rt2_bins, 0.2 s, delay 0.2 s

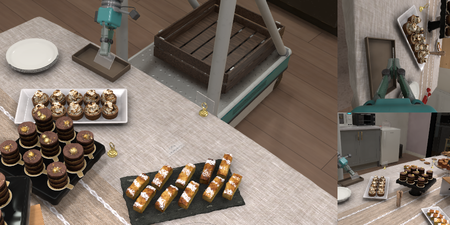R 774 115 813, 61 38 -70, 74 4 67, 1. Camera 1683 1045 1828, -57 -42 -70, -63 78 5

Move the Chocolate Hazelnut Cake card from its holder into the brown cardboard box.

0 127 125 118 128 128 128 255
